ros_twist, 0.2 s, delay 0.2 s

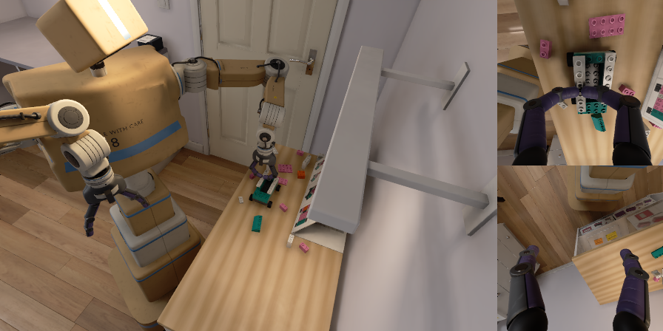R 283 -122 1043, 0 0 -100, 0 100 0, 126, tips 0 -74 146, 0 74 147. L 286 409 855, 2 2 -100, 90 43 3, 2, tips 0 9 130, 0 -9 131. Base. Camera 811 -146 1660, -53 48 -70, 63 77 5

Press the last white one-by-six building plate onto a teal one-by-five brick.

right_twist: {linear: {x: 0.002, y: 0.000, z: -0.001}, angular: {x: 0.00, y: 0.00, z: 0.00}}
right_gripper: {position: 0.126}
right_thumb: {thumb_x: 0.000, thumb_y: 0.000, thumb_z: 0.000}
right_index: {index_x: 0.000, index_y: 0.000, index_z: 0.000}
left_twist: {linear: {x: 0.001, y: 0.003, z: -0.037}, angular: {x: -0.05, y: 0.12, z: 0.00}}
left_gripper: {position: 0.000}
left_thumb: {thumb_x: 0.000, thumb_y: 0.000, thumb_z: 0.000}
left_index: {index_x: 0.000, index_y: 0.000, index_z: 0.000}
cmd_vel: {linear: {x: 0.000, y: 0.000}, angular: {z: 0.00}}
